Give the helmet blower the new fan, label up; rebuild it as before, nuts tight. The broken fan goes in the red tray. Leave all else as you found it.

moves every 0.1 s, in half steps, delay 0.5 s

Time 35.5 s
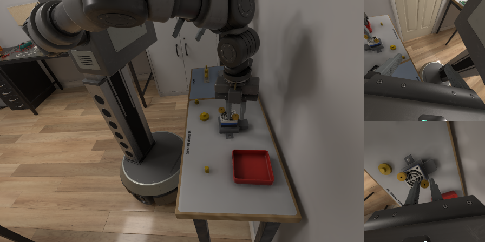C541 R525600361500600500592500461026e471506343 L492562440448561441426502567110e543547536

R498500502500604500500e500496502
R498502500500606500500
R500500500500604500500e500494502
R500500498500604500500
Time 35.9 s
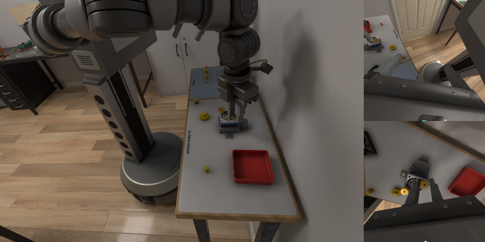C541 R525601361500600500541500409026e471511341 L492562440448561441426502567110e543547536

R500500500500596500500e500498500
R498502500500564500500
hold
hold
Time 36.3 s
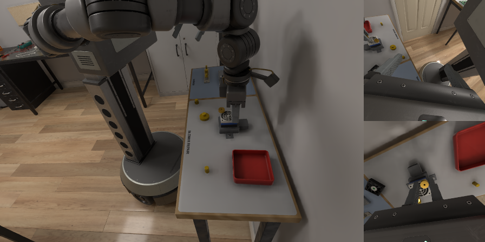C541 R525601361500600500468500405026e471512341 L492562441448561441426502567110e543547536

R500498500500500500474
hold
hold
hold
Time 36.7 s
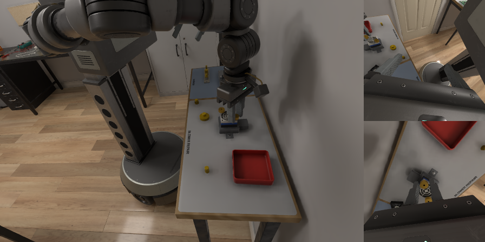C541 R525601361500600500423500436026e471511340 L492562440448561441426502567110e543547536

hold
hold
hold
hold
R500500500500452500500
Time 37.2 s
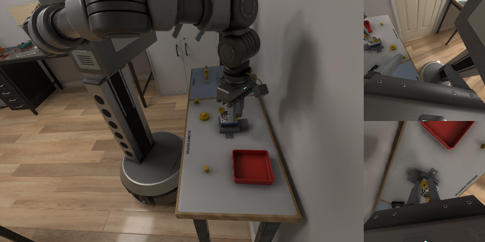C541 R525601361500600500423500437019e471512340 L492562440448561441426502567110e543547536

R500500500500406500500
R500498500498386500500
R500498500500384500500e501470514
R500498500500384500500
R500498500498384500500
R500496500500382500500e500484508
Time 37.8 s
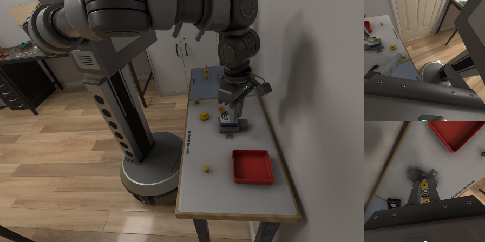C541 R525601361500600500438500421018e471511341 L492562440448561441426502567110e543547536

R500496500500382500500
R500496500500384498500e498496498
R498496500500382498500e498500496
R498496500500384500500e498500498
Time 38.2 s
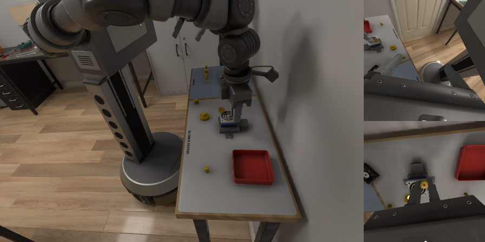C541 R525601361500600500516500401018e471506343 L492562440448561441426502567110e543547535

R500498500500382500500
R500500502500384500500
R498500502500390500500
R498500500500428500500
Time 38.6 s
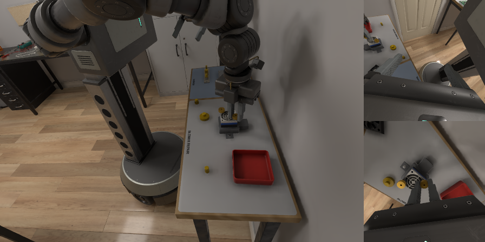C541 R525600361500600500584500445018e471503345 L492562440448561441426502567110e543547536

R498500500500472500500
hold
hold
R494482502500508502500
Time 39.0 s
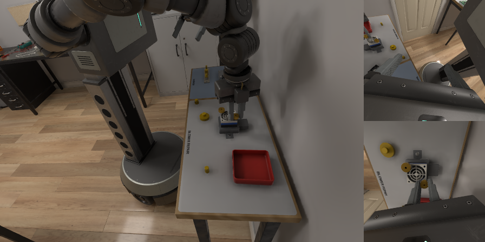C541 R525600361500600500597500525018e471501345 L492562440448561441426502567110e543547536

R488470503500522500500
R474472505500554500500
R460486510500586500500
R452496510500604500500
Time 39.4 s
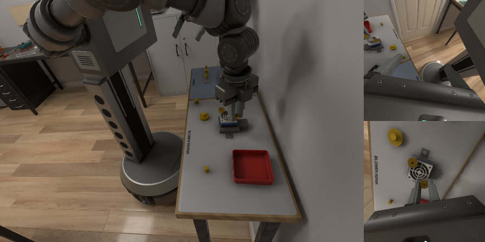C541 R525600361501600500589499546018e471499347 L492562440448561441426502567110e543547536

R450500510500608500500
R450500512500606500500
R450500512500604500500e477508469
R450500512502606500500e479508473
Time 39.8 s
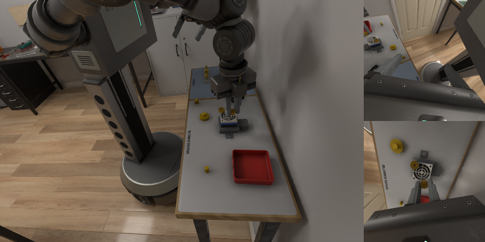C541 R522596362500600500598500521018e469497345 L492562441448561441426502567110e543547536

R452502512502606502500e481514473
R460512510502606502500e487522477
R468526505500606500500e493528482
R480548505500606500500e501542486
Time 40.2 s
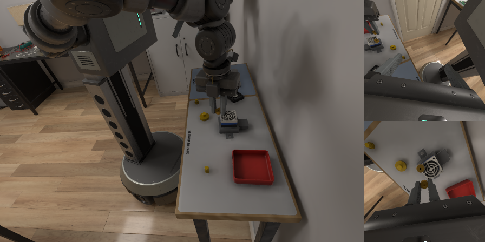C541 R512596364501600499585499448018e464500337 L492562440448561441426502567110e543547536

R492562502500602500500
R500564500500592500500
R500556500500576500500
R500542500500548500500
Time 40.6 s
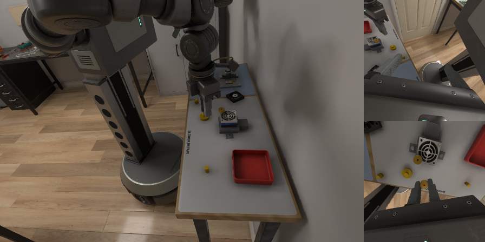C541 R503597366500600500527500404018e460502331 L492562440448561441426502567110e543547536

R500524500500520500500
R500510502
hold
hold
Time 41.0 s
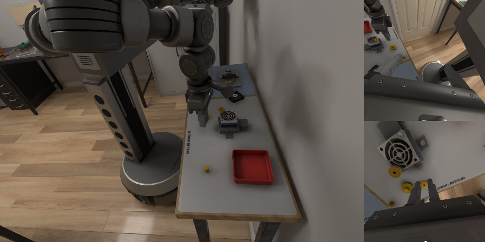C541 R501609366500600500459500409018e461512329 L492562440448561441426502567110e543547536

R498500500500500500500
hold
hold
R500500500500500500516
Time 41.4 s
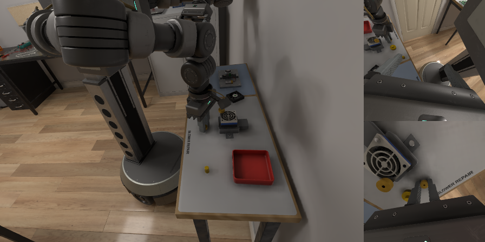C541 R501614367500600500446500416018e462518329 L492562440448561441426502567110e543547536

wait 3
R500498500500502500500
R500480500500512500500
R500456500500526500500
R500438500500558500500e488454499
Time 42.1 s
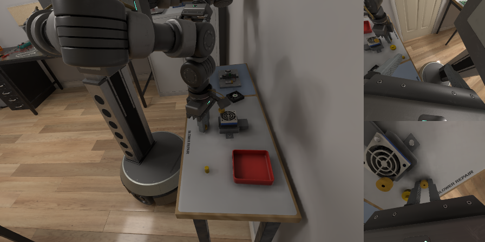C541 R501614367500600500446500416027e462518329 L492562440448561441426502567110e543547536

R500434500500586500500e488440505
R504440502500602500500e492448508
R508454504500606500500e499462512
R514472505500606502500e505474514
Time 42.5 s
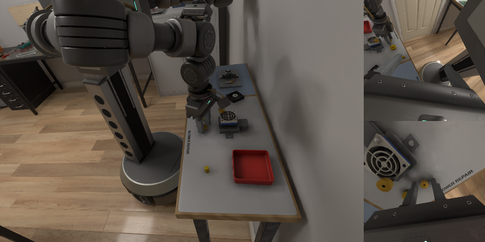C541 R501613367500600500443500418034e462517328 L492562440448561441426502567110e543547536

R520484505500606500500e511488516
R524494507500608500500e515506511
R524498509500608500500e517496517
R524500509500608500500e517494519
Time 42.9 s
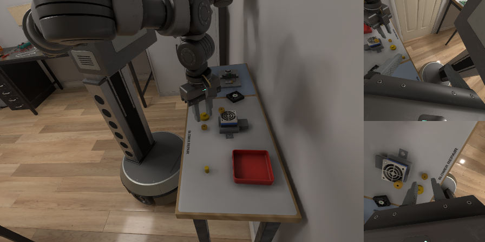C541 R501600367500600500409500459034e459507329 L492562440448561441426502567110e543547536

R524498509500608500500e517502517
R524500509500606500500e515512511
R526500509500606500500e515498517
R524502507500600500500e515500517
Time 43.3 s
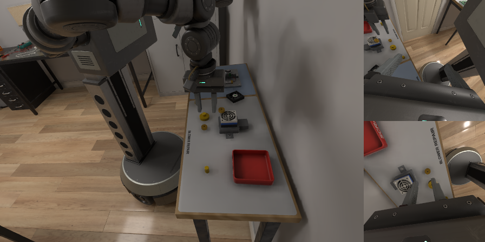C541 R505596368500600500406500533034e461504332 L492562440448561441426502567110e543547536

R520498507500590500500e513508511
R514500505500572500500e508514504
R512504503500552498500e506510504
R510510504500538498500
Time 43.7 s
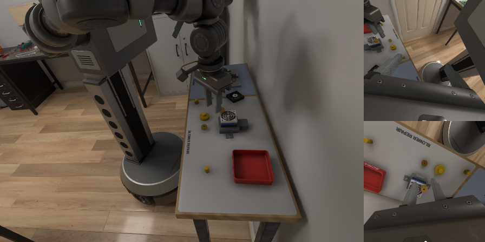C541 R510596370500600500456500590034e465505335 L492562441448561441426502567110e543547536

R506518504500530500500
R504524502500518500500
R502528500500506500466
R500520498
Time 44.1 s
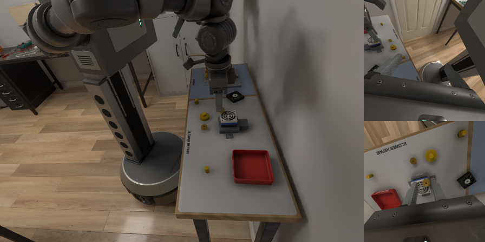C541 R515596371499600500518500598034e468506338 L492562441448561441426502567110e543547536

hold
hold
R498498500
hold
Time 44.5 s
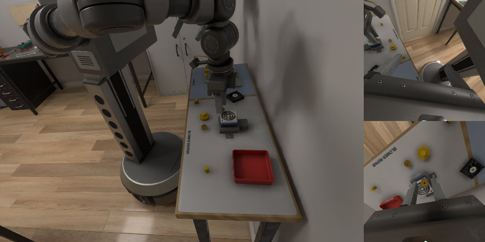C541 R516599372500600500539500592034e469509339 L492562441448561441426502567110e543547536

hold
hold
R498498500500454500500
R498498500500406500500
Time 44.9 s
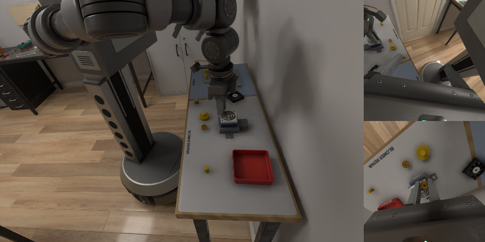C541 R516602372500600500539500592018e470511339 L492562440448561441426502567110e543547536

R498496500500382500500e500474510
R498496500500384500500
R498496500500382500500
R498494500500382500500e501472512
R498494500500382500500
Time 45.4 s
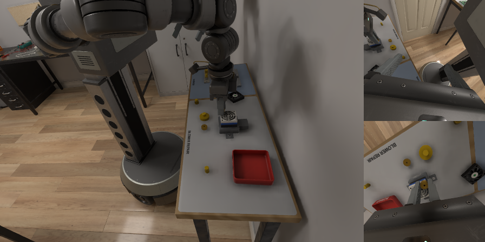C541 R516602372500600500519500598018e469511339 L492562440448561441426502567110e543547536

R498494500500384500500
R498494500500384500500e501470518
R498492500500382500500
R498492500500382500500e498486506
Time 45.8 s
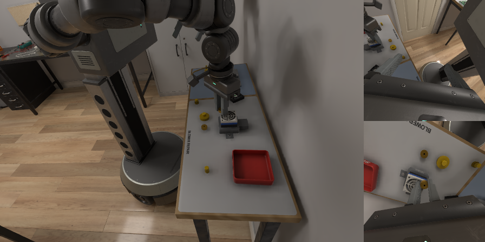C541 R516602372500600500440500580018e470506341 L492562440448561441426502567110e543547536

R498492500500384500500e498496500
R498492500500384500500e500502498
R498492500500384500500e500498500
R498492500500382500500e498498498
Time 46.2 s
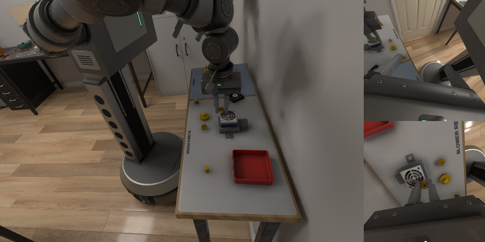C541 R516602372500600500400500509018e470501343 L492562440448561441426502567110e543547536

R498492500500382500500e498494502
R498492500500384500500e498498498
R498494500500382500500
R498494500500384500500e498494500
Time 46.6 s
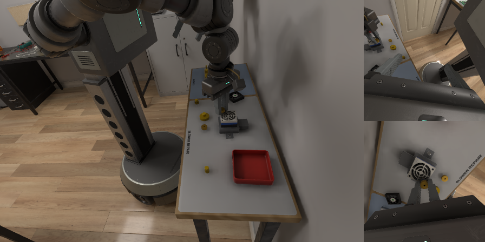C541 R516602372500600500426500432018e470500344 L492562440448561441426502567110e543547536

R498494500500384498500
R498494500500384498500e498500496
R498494500500384500500
R498494500500382500500e498504496
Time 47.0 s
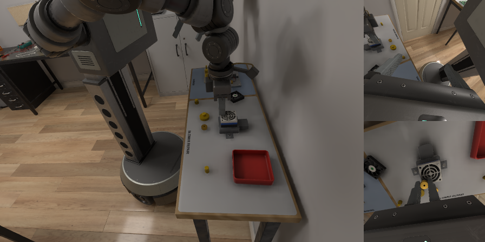C541 R516602372500600500501500400018e470500344 L492562440448561441426502567110e543547536

R498494500500382500500
R498494500500382500500e498498498
R498494500500382500500e500494502
R498494500500384500500
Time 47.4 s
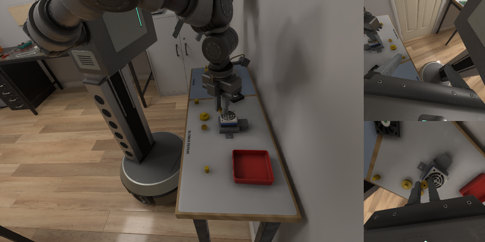C541 R516602372500600500575500434018e470499344 L492562440448561441426502567110e543547536

R498494500500392500500
R498494500500428500500
hold
hold
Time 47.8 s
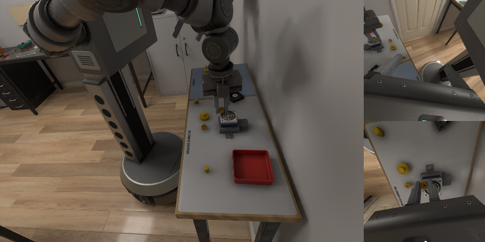C541 R516602372500600500599500512018e470500344 L492562440448561441426502567110e543547536

hold
R498494500500500500510
R498494500500500500508
hold
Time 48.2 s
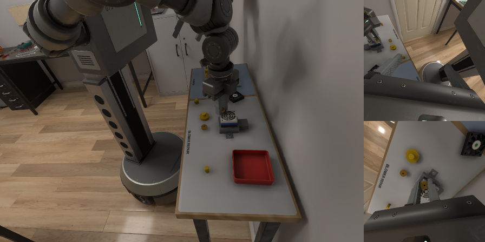C541 R516602372500600500574500567018e470497346 L492562440448561441426502567110e543547536

hold
R498500500500524500500
R500502500500570500500
R500502500500604500500
R500500500500614500500
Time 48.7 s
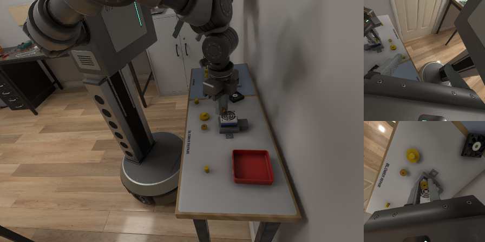C541 R516601371500600500574500568027e470497346 L492562440448561441426502567110e543547536

R500500500500616500500
R500500500500618500500
R500500500500616500500
R500500500500616500500
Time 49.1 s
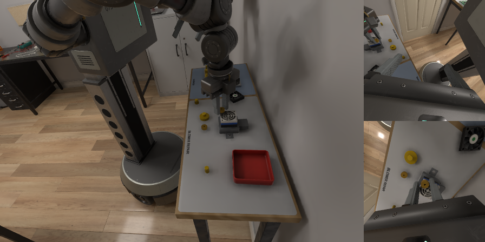C541 R516601372500600500587500550026e470498345 L492562440448561441426502567110e543547536

R498500500500616500500e500518492
R498500500500618500500
R500500500500616500500
R500500500500616500500e502512498
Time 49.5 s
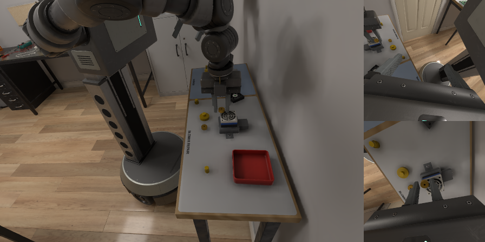C541 R516601372500600500595500470026e470504342 L492562440448561441426502567110e543547536

R500500500500616500500e500500500
R500500500500618500500
R500500500500616500500e500496502
R500500500500616500500
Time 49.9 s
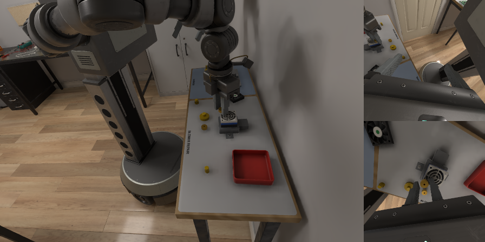C541 R516601372500600500542500409026e469508340 L492562440448561441426502567110e543547536

R500500500500616500500e500500500
R498502500500618500500e500498500
R498500500500616500500
R500500502500616500500e500496502
